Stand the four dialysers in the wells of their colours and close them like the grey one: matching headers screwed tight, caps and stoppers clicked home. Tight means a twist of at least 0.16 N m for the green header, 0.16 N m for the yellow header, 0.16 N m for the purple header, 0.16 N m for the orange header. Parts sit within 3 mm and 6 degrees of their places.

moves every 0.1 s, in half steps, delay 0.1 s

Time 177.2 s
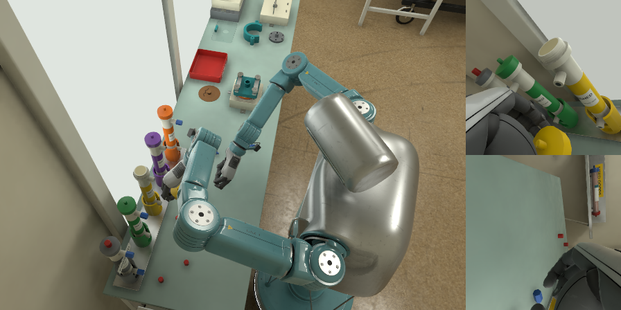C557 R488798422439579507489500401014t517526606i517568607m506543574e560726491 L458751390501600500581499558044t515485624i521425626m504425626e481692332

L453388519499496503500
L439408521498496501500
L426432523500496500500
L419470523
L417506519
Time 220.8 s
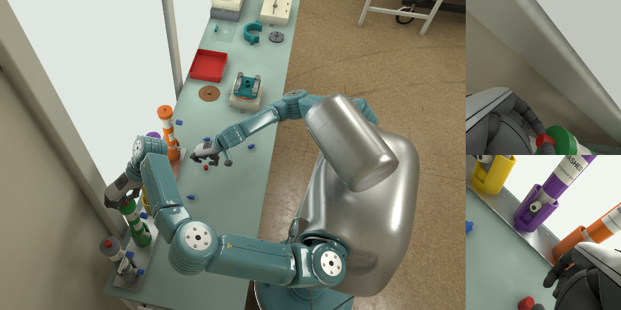C557 R478803442501600500402501522015t517526606i517568608m507544574e563757478 L426739367501600495584502554003t518467606i518441609m506455563e479690317

L500520500499500498500
L500524500
L500528500
hold
hold
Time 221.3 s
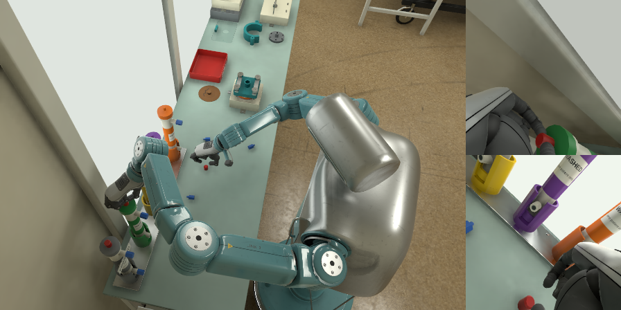C557 R478803442500600500402500521015t517526606i517568608m507544574e563757478 L426740367500600495584503554004t518466606i518440609m506455563e479691317

R497518499498500501500 L500520500
R497534499499498503500 L500514500
R499538498 L500506500
R499530498t500503500i500497500 L500500500t502481489i504520487
R499518498t500505500i500495500 L500498500t500493497i501508497
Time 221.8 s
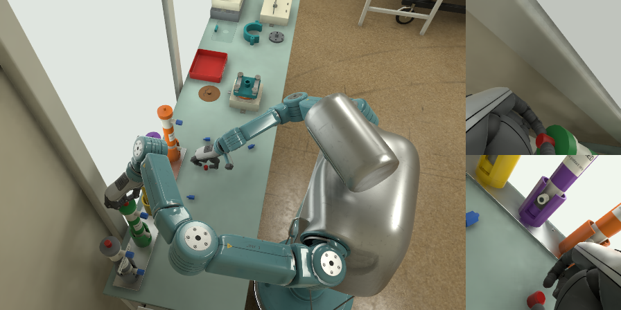C557 R478811441499600500402499521014t517527606i517568608m507544574e564760476 L426740367501600495584502554004t518467606i518441609m506455563e479691317

R500508500i500495500 Lt500501500i500499500
R500502500i501495500 Lt500502500
Ri501495500 Lt500502500i500498499
Rt501501500i501495500 Lt500503500i500498499
Rt501500500i500499499 Lt499505500i499493499m500500502
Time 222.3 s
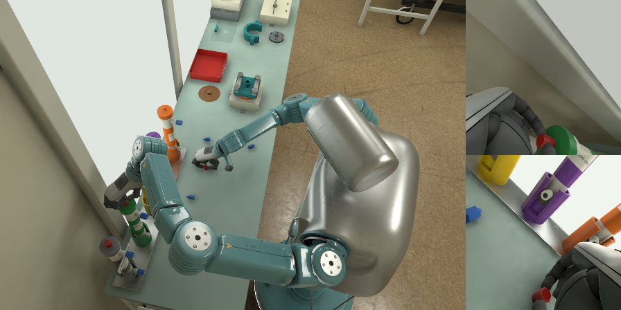C557 R478812441499600500402499521006t517531606i518560608m507544574e564760476 L426739367501600495584502554007t518469607i518438609m506455563e479691317

Rt501508496i501492495m500500499 Lt499506500m500501506
Rt501518490i503484489m500500497 Lt499503500i499496500
R500496500t503524485i505478484 L500496500i500499500m500500506
R500472500t503522487m500500497 L500476500t500499500m500500506
R499442503t504524486i505476484m500500497 L501454502500502500500m500500505
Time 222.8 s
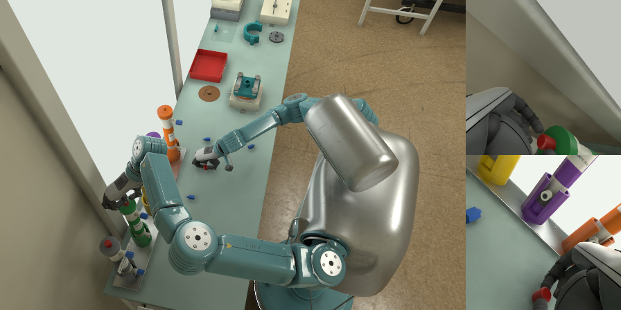C557 R478809441499600500402499521004t517533606i519560607m507544571e564759476 L426737367501600495584502554015t517474607i517432608m506456571e479690317

R499408506t504524485m500500497 L508454504499506498500
R497382507i505476483m500500497e478452524 L522466507496514498500
R496368508m500500497e471444524 L550484517492526496500m500500501e508478487
R497364509e467442519 L579498529489538495500e507478486
R492364513m500500497e463440510 L603510540482554495500e507482488
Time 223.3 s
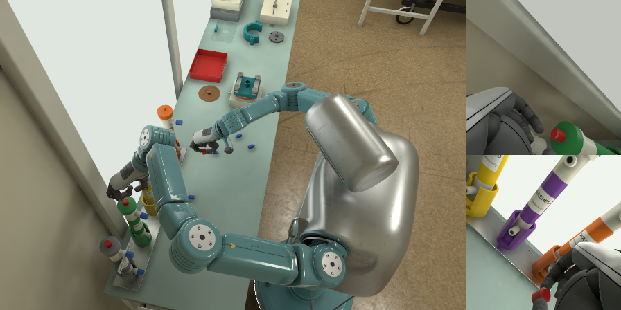C557 R477782443499600500402499521003t517533607i518559609m507544567e560750481 L434730370502599490591502541014t518473607i517432608m506456574e481685316

R481364515e457434504 L616520545477568494500e505486497
R466368518 L612536550475576495500e503494508
R448376523t504524483m500501498 L599554555474580498500e498506523
R425390528 L576574557473582503500e494518530
R410406531 L554588556476582507500e490530533
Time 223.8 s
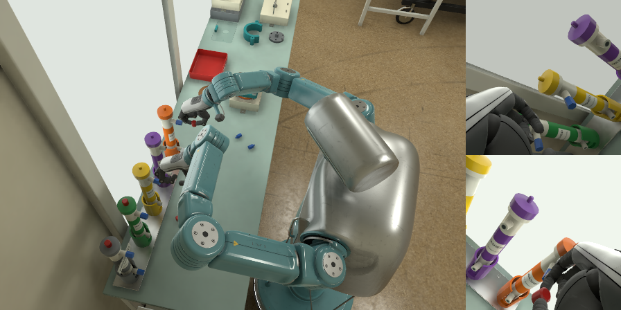C557 R466743449500600500402500521004t517533607i518559609m507545563e545728479 L463741384487594468594502467014t518473607i517432608m506456574e482684319

R402428534 L533598553478580510500e488538529
R404450532 L517602551481580515500
R428488526 L506608549483582518500
R455514515 L497612545486582522500e488556515
R479518509 L491618544489578524500e489562512
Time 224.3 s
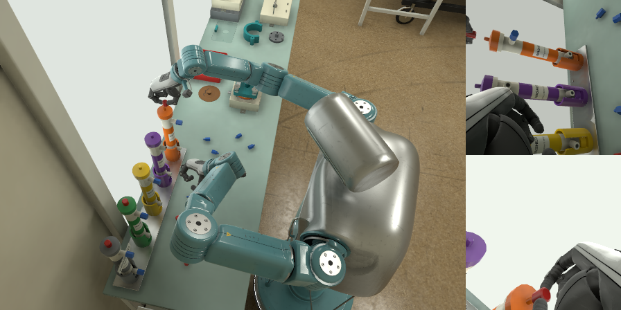C557 R446733455500600499402501520004t517534607i518559609m507545563e534715468 L466766396454584472552501415014t518473607i517432608m506456574e479694325

R493508504 L490622543494576523500e489574505
L491624537496568519500e489594495
L489618531499556517500e493608483
L489598519501538512500
L492572510502520506500
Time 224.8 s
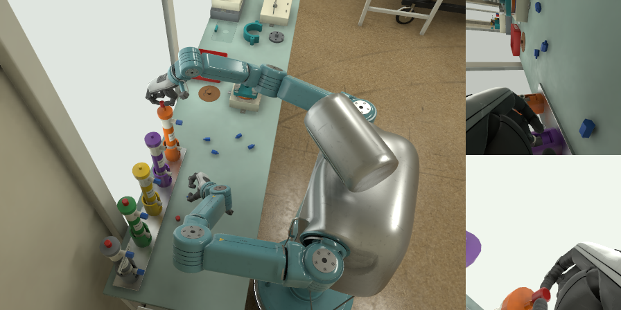C557 R444735456499600500402499521004t517534607i518559609m507545563e533716467 L464797408431572504494500400014t518473607i517432608m506456574e477715326

L495538503502508503500
L497512499
hold
hold
R502504499501500502500
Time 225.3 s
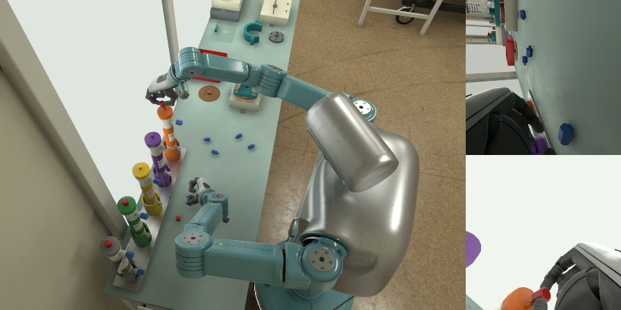C557 R444735456499600500402499521004t517534607i518559609m507545563e533716467 L463804409430571509487500401014t518473607i517432608m506456574e477724325

R505506497502502503500
R505506497502502506500
R504508499502500506500
R503516501
R502522499
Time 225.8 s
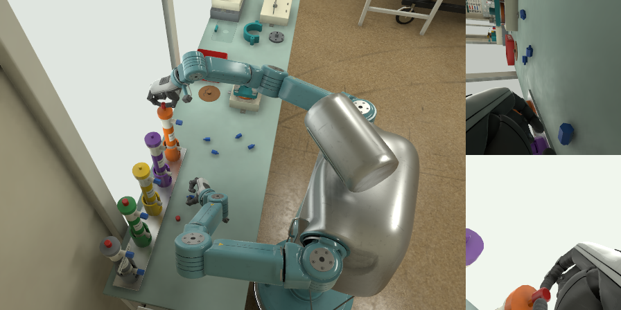C557 R445737456495600501402495521004t517534607i518559609m507545563e535720470 L463804409430571509488500401014t518473607i517432608m506456574e477724325

R500516500
hold
hold
hold
R500506500
R500510500
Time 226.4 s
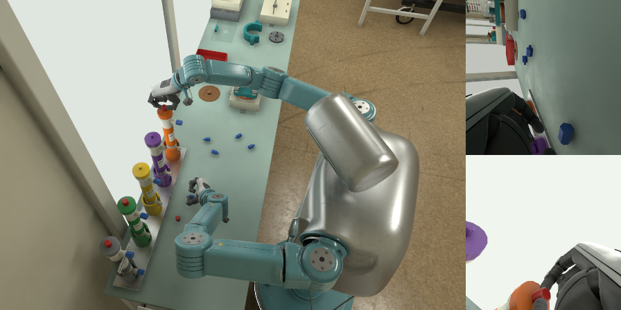C557 R445739456495600501402495521003t517534607i518559609m507545563e535721470 L463804409430571509488500401014t518473607i517432608m506456574e477724325

R500514500
R500518500
R500524500
R500528500t505523484i505476481 L498502501
hold
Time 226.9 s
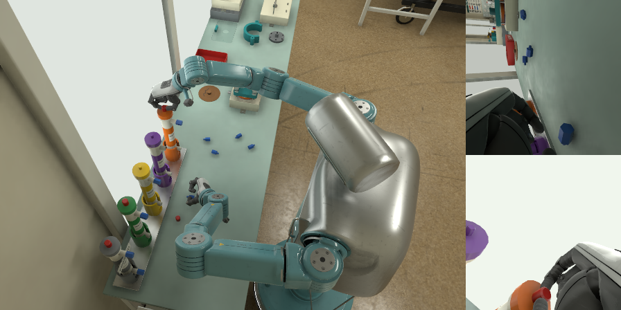C557 R445740456494600501402494521003t517534606i518560609m507545563e535722470 L463804409430571509488500401014t518473607i517432608m506456574e477724325

hold
hold
R500518500t504521487i505477484 L498516501
R500512500t503520487i504478485 L498532501
R498504501t503519488i504478486 L498536501e507540496
R500500500t502515492i503483490 L498530501t500497500i500503500e507536493
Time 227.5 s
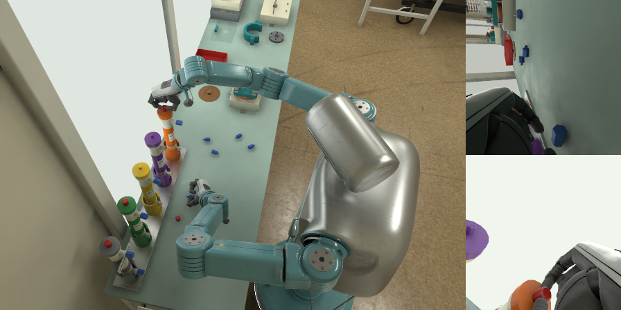C557 R445740456495600501402495521004t517534606i518560608m507545563e535722470 L463808409430571509488500401014t518473607i517432608m506456574e478730325

R499498498t501505497i501494497 L499518498t500495500i500506500e505520497
R499496498t500499500i499500500 L500506500e502506499
Rt500498500i499501500 L500502500i501506500e500502500
Rt500498500i499502500 Li501506500
Rt500497500i500502499 Lt500502500i500501499
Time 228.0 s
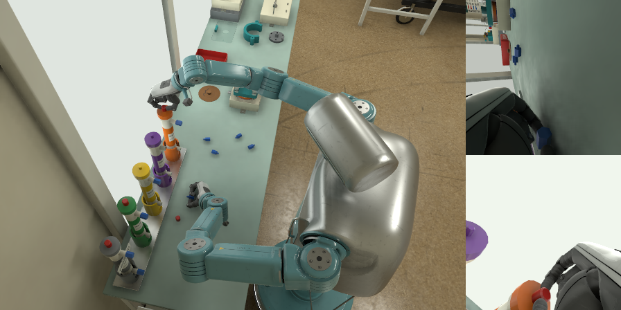C557 R445739456495600501402495521006t517532606i518561609m507545563e535721470 L463811409430571509488500401007t517469607i518438608m506456574e479732325

Rt500495500i500506499m500499502 Lt500495497i501507496m500500498
Rt500495500m500499506 Lt501487493i502512492m500500497
Rt500497500i499504500m500498507 Lt502486493i503513493m500500497
R500498500i499501500m500499507 L501498497497500499500t501491496i502510495m500500497
R500478500t501500500m500500506 L494478484t501494498i501508497m500500497
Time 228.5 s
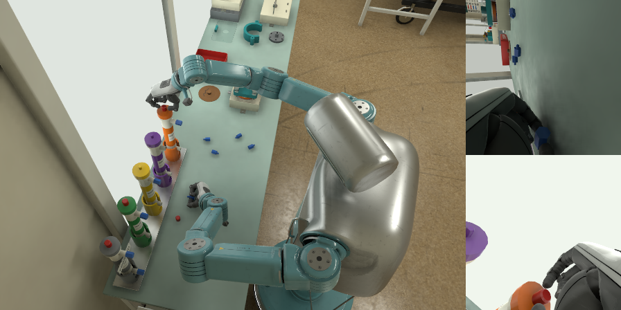C557 R445739456495600501402495521014t516527606i518567608m507543568e535721470 L463812409430571509488500401003t518467605i518441607m506456572e479732325

R503456501 L490460466494502499500m500500497
R507454503503494501500 L475452430482508498500m500500497e485432441
R516466509506488498500 L463458397468516495500m500500497e488416424
R538486525511478498500 L457468380455520494500t500492496i502511494m500500497e495410427
R563506540513468498500 L455476374447522497500t500490495i502512493m500500497e502412446
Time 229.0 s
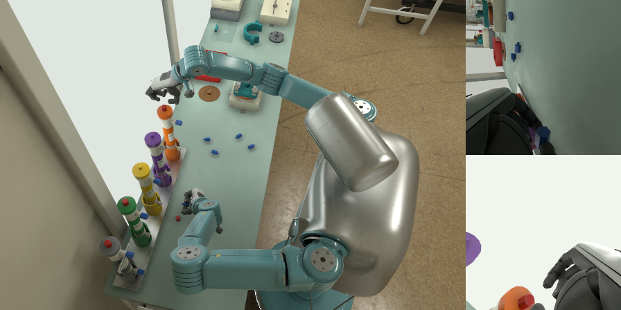C557 R447730457495600503402495517014t517527606i517567608m507543574e535716470 L458803394432573503482487403003t519466605i518441608m506456567e476718313

R586526554521452498500 L447480379451522502500t501488494i503514492m500500497e508426454
R596538559526438500500 L438482392457520504500t501486493i504515491m500499498e510446465
R589564551531430503500 L436490425472512504500t501485492i504517489e507476474
R574586542532424508500 L440494460487506502500t501484491i504518488m500499499e503496486
R553606530529424512500 L463500484t501485492i504516489e501500497
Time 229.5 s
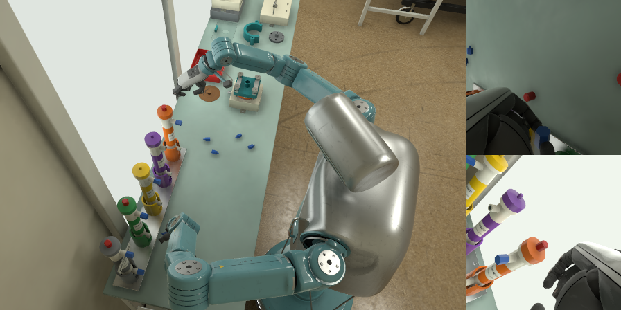C557 R470741471486596523408496462014t517527606i517567608m507543574e561729491 L442797364430570487466451420003t519466605i518441608m506455563e478703300

R537610519527424516500 Lt500490495i503513492m500499499e499502503
R524618511526424521500 L498500501498498501500t500494497i502509495m500499499
R514622507521424524500 Lt500495498
R509622506517428525500
R504620507513432527500 Lm500501500
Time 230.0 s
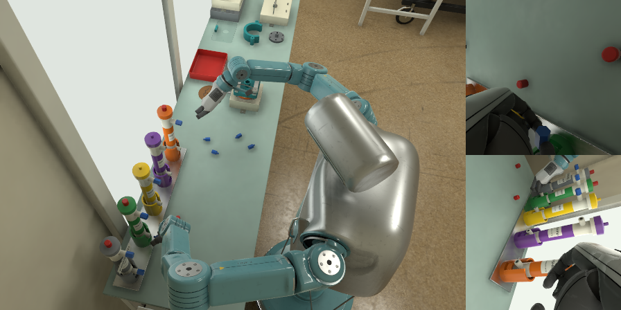C557 R476768475454586524449498414014t517527606i517567608m507543574e577740494 L439797363430570486466450420003t519466605i518441608m506454562e478703300

R503620505510440527500
R502620503508448523500
R501600502504462517500
R500574500502480511500
R501542502502492503500
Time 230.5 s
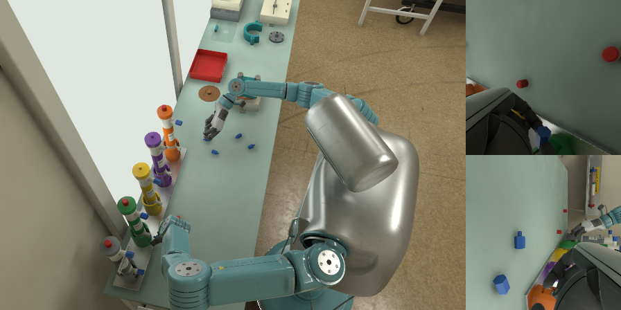C557 R476799476430572500498499400014t517527606i517567608m507543574e575754486 L439797363430570486466450420003t519466606i519441608m506455562e478703300

hold
hold
R500500500
hold
L499500498501502502500
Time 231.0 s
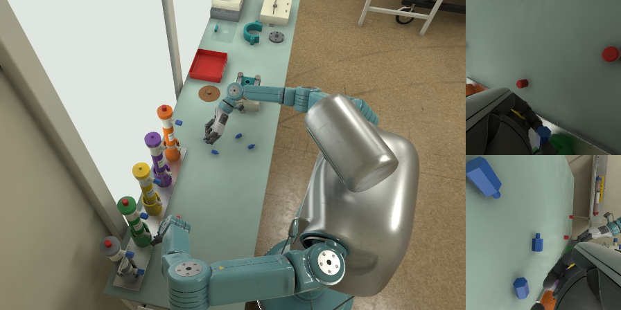C557 R476804476429571498502500400014t517527606i517567608m507543574e574756484 L439797363430570486466450420003t519466606i519441608m506455562e478703300

L496500498501504504500
L493500500503506508500e501520480
Re501494504 L491500501504506509500
L487500502503506508500e503522479
L480498506503504505500e501522490
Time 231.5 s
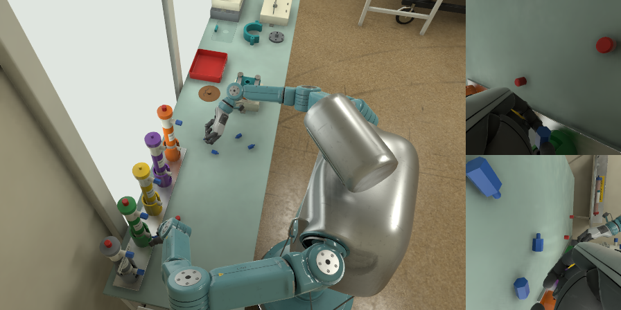C557 R476804476429571499502500400014t517527606i517567608m507543574e574755484 L436797363425565491465449421003t519466606i519441608m506455562e478707296

L478500507e499518498
hold
L496500501
hold
hold
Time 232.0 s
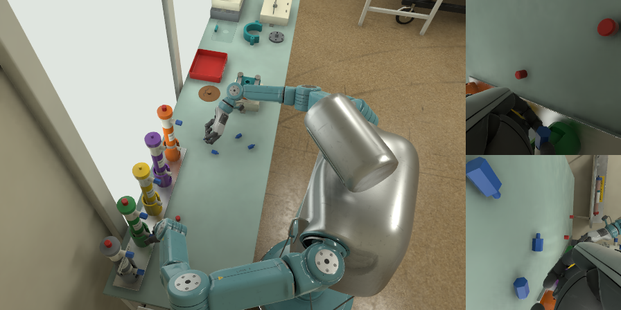C557 R476804476429571499502500400014t517527606i517567608m507543574e574756484 L433797364424565492465450421003t519466606i519441608m506455562e478709296

L493494500496500486500t499493496i502510494m500500501e498480518
L488488501493500476500t499491496i502511494e495474529
L486488504496500483500t499490495i502513492e498486518
L489496505t500488494i502515490e497508507
L486500504499500498500t500485493i502517489e498514501
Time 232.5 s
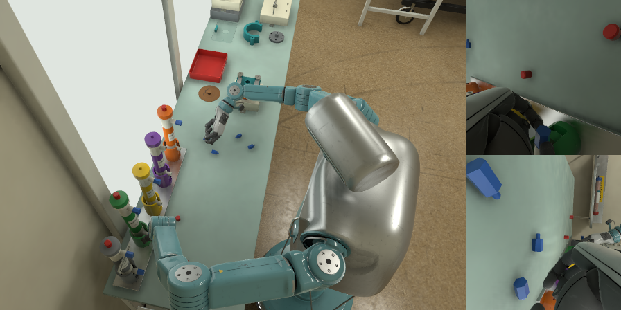C557 R476804475429571499502500400014t517527606i517567608m507543574e574755484 L432795364432573490460452422003t519466605i519441607m506455563e477706299

L484502506t501483491i503519487e498514501
L480500506t501480490i504521486e498514504
L477502505t502478487i504523484e500514500
L476500507
R496504501500500500500
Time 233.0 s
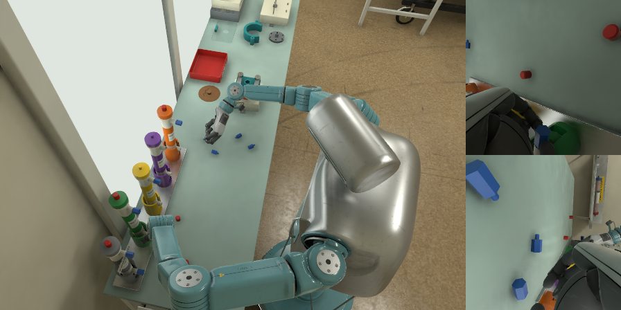C557 R476804475429571499502500400014t517527606i517567608m507543574e574755484 L432795364433574490459452423002t519466604i519441607m506455563e477709298

hold
hold
L472500509
L468502509e499514506
hold
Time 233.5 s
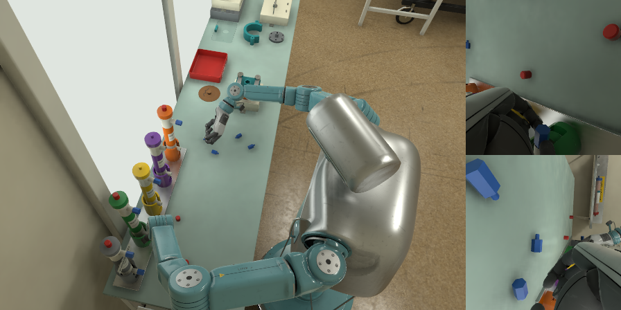C557 R476804475429570499502500400014t517527606i517567608m507543574e574755484 L432796364434574490458452423002t520465604i519441606m506455563e477710298

R497504502
hold
hold
L479504504502498511500
L491508501504498517500e503512486
L502512496506498516500e505522475
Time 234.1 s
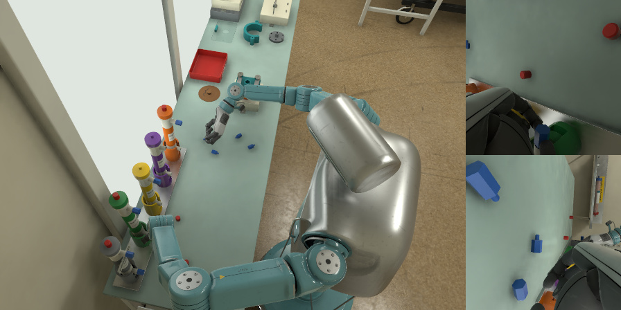C557 R476804475429570499502500400014t517527606i517567608m507543574e574755484 L432796364432572490459451423002t520465604i519441606m506455563e478710298

L511512495504498514500t500484492i503518489
L508506497504498509500t500494497i501507496
R500498500 Lt500501499i500500499
Lt501502499i501499499
Lt500503500
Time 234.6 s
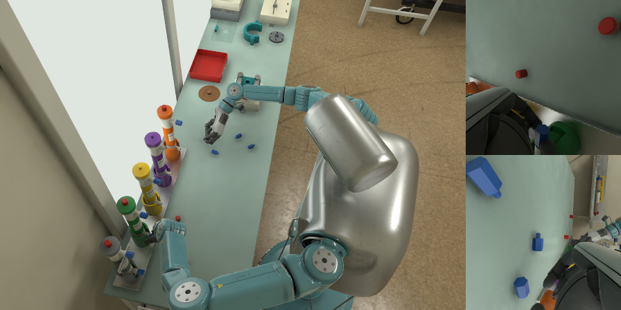C557 R476804476429571499502500400014t517527606i517567608m507543574e574756484 L433797364425565492465450421004t520466604i519439608m506455563e479714293

Li500499499
Lt499505501i499495500m500500502
Lt498506501i499493500m500501506
L502500499t498504501i499495500m500502507
L513500494i499498500m500501507
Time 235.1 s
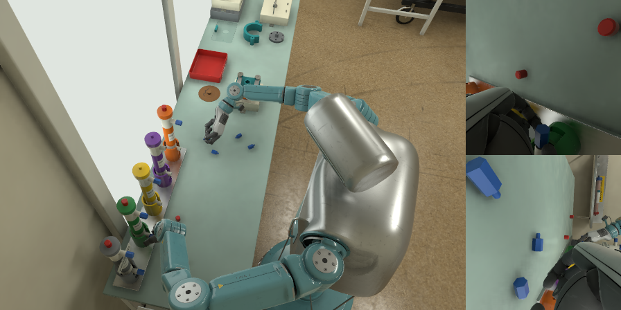C557 R476804476429571499502500400014t517527606i517567608m507543574e574756484 L433797364425565492465450421011t519472605i518435607m506456565e479714293

L525500491t499500501i499500501m500500505
L531500489m500500504
L528498491t499498501i500502501m500500503
L517500496t500495500i501505500
Li501505500
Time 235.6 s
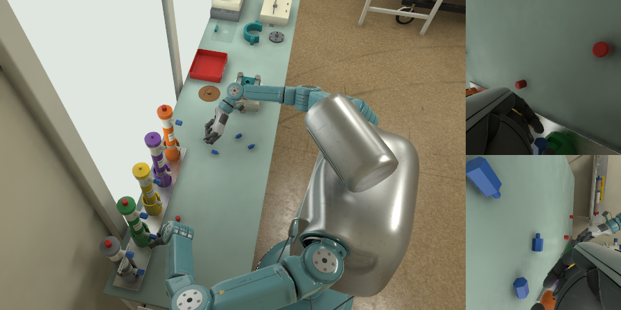C557 R476804476429571499502500400014t517527606i517567608m507543574e574756484 L439797362425565492465450421013t518473606i517433608m506457574e480715289

Li500505500
L499500498t500498500i500505500
Li501505500
Lt500498500i501505500
Lt500497500i501505500
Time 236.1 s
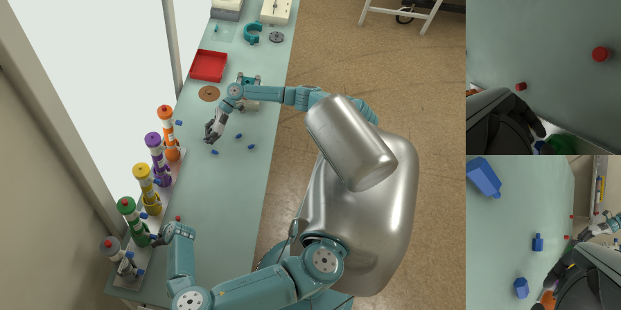C557 R476804476429571499502500400014t517527606i517567608m507543574e574756484 L440797362425565492465450421004t518468606i518441608m506457574e480715288

L498500501t500496500i500505500
L495500503i500505499
L492498503t500497500
L489488502t500497500
L488482503t500497500i500501500
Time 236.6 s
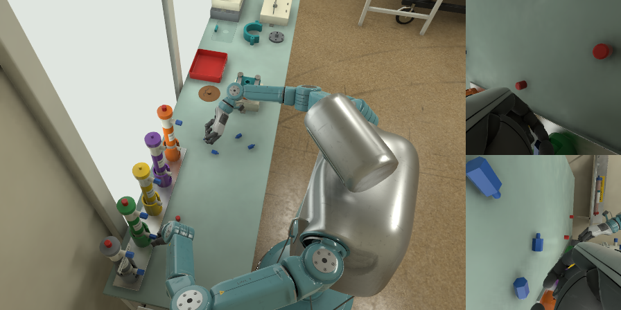C557 R476804476429571499502500400014t517527606i517567608m507543574e574756484 L439796362425565492465450421000t518463606i519448608m506457574e480714289

L486486504t499496500
L486496504t500496500
L486502504t501496497i501503498m500500499
L483502504m500500498
L480502506t500497498i500503499
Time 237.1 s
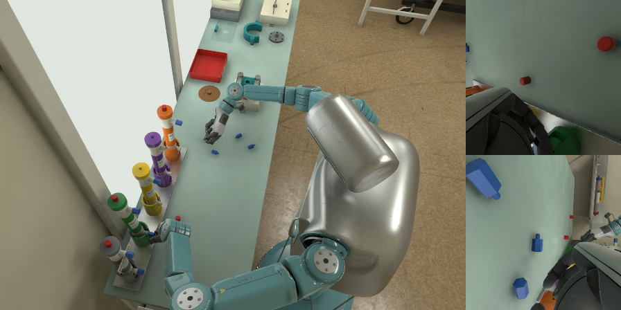C557 R476804475429571499502500400014t517527606i517567608m507543574e574756484 L437794363425566492465450421000t518460606i520449606m506457574e480713290

L479502504m500500498
L478502503499500503500
hold
hold
R496518501 L487506499t500498499i500500501
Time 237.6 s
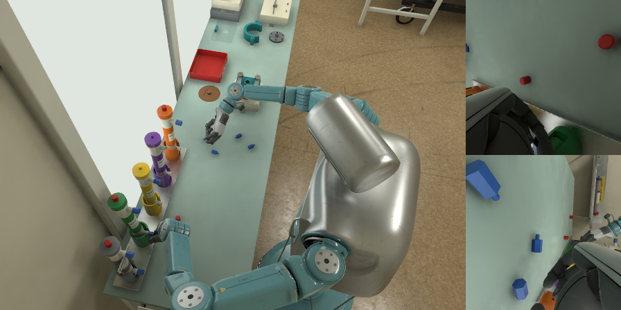C557 R476804475429571499502500400014t517527606i517567608m507543574e574756484 L437794363425566492464450421000t518461605i520450605m507457572e479713290

R496534501 L496510498t499504502i499493503m500500501
R498538501 L504514495t499510502i498486503m500500502
R499532503t500503500i500497500 L510514493t499511500i497483502
R500520500t500505500i500495500 L509508496t500509500i498485502m500500502
Ri501495500 Lt500505500i499490501
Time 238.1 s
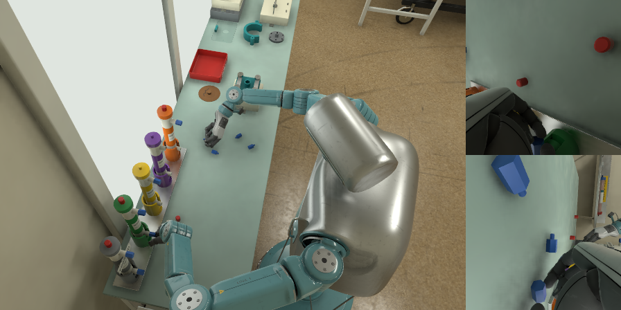C557 R476811476429571498502500400012t517528606i517566608m507543574e572758482 L438796362424565492465450421009t517471606i518436607m507457573e480715289

Ri501495500 Li500498500
Ri501495500 Li500501500
Rt500499500i500499500 Li500503500
R501504502t501504497i501494496m500500499
Rt501512493i502488492m500500497
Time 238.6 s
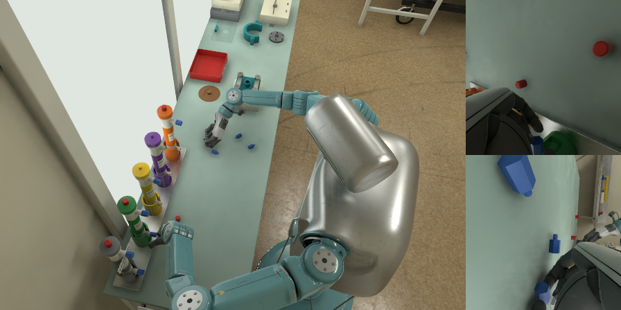C557 R476811475429571499502500400007t517531607i518561608m507543574e572758482 L438796362424565492465450421015t518474607i517432608m507457574e480715289

Rt502518491i503483490
R499500498t502514493i503487493m500500497 L503500501
R497482492t502511496i502489496m500500497 L521494498
R496466483i499488494m500500497 L540488495500496500500
R482450452499510496500m500500497 L545484496502472492500e501496497
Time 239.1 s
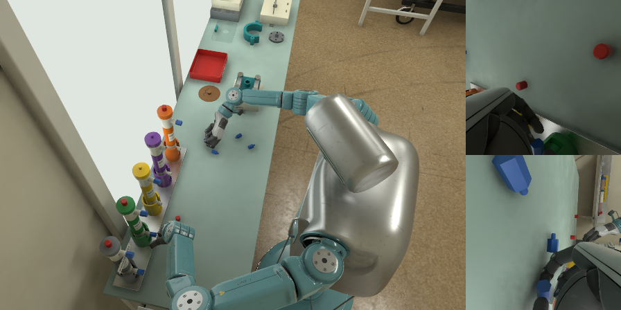C557 R475809475430571499502500400002t518534605i522559607m507543569e573758483 L441796362425565492465450421014t518474607i517433608m507457574e481715287

R469446417501520490500t501506498i501491496m500500497 L539486501505444482500i500499500
R454456401499524488500t500506497i502492496m500500497 L529490500507428478500
R440468403497526488500m500500497 L524494496512422478500
R438480431496520493500e441490477 L519496492516420480500
R443488468498510497500m500501498 L516498487517420482500
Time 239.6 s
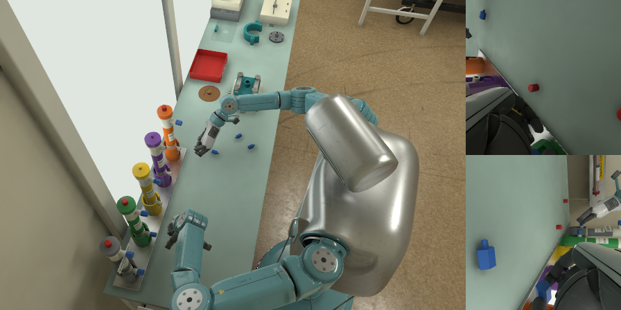C557 R464798453437577511483500401003t519534606i519559608m507544564e565755480 L451793360451578461508459409015t518474607i517432608m507457574e479718291

R464496493t500509495i502489494 L514498486521420484500e502508499
R486500500t499506497i501492496 L512498482523420487500
R498500501m500501499 L511498481523420492500
L511500481524420496500
L511500481526420500500
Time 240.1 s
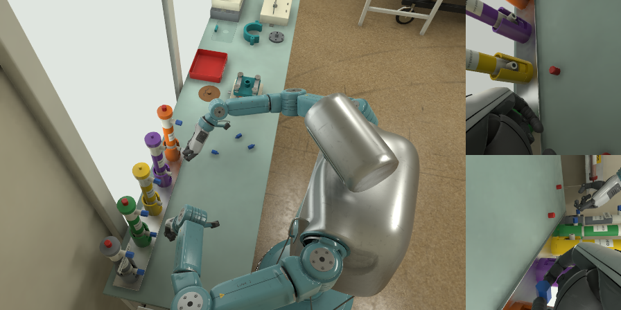C557 R458797451438578512481499402003t518534606i519559608m507545563e560754478 L457793355494590457566472431015t518474607i517432608m507457574e481721288

R500500500 L513502480527420504500e508514480
L516504477524420508500e507514486
L516504477523420509500e508518490
L516508477520420513500e507524496
L518514476518420517500e505530504
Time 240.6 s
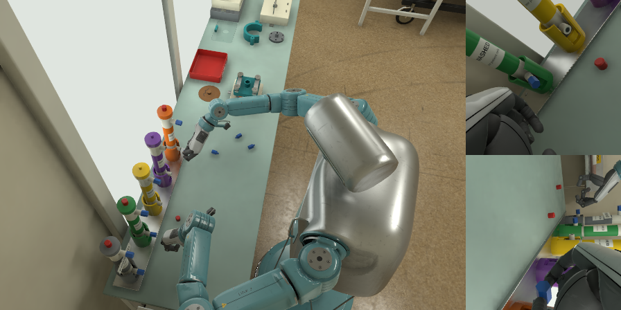C557 R458797451438578512481499402003t518534606i519559608m507545562e560754478 L461794350512598483599486491015t518474607i517432608m507457574e483726284

L518520481515422519500e502536513
L518526483513426520500e501540523
L514532488508444516500
L507536493504466509500
L503526498501484504500
